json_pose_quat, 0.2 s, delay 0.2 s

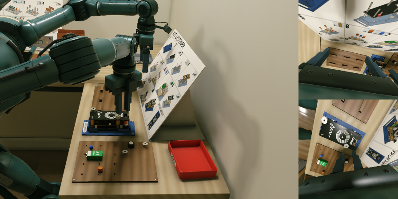R 441 25 94, 1 0 -100, 79 61 1, 24. L 524 273 155, 0 0 -100, 0 -100 0, 110. Base. Camera 409 -849 584, 12 88 -46, 99 -9 7
{"right": {"position": [0.441, 0.025, 0.094], "rotation": [0.002, 0.439, 0.898, 0.003], "gripper": 0.024}, "left": {"position": [0.524, 0.273, 0.155], "rotation": [0.000, -1.000, 0.000, 0.000], "gripper": 0.110}, "base": [0.000, 0.000, 0.000]}

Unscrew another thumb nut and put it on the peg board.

{"right": {"position": [0.427, 0.039, 0.077], "rotation": [0.001, 0.656, 0.755, 0.005]}}
